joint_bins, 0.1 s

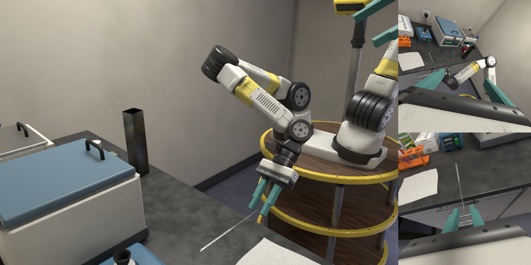R joints 14 60 59 130 55 -76 123, 585 62 5, 72 -1 -70, 0 -100 0, 30. L joints -3 -24 -27 101 37 90 127, 368 208 495, 42 -72 -55, -62 -67 41, 110. Camera 1225 507 556, -63 -68 -37, -72 69 -3

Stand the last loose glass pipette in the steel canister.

128 128 128 128 128 128 128 0 128 128 128 128 128 128 128 255
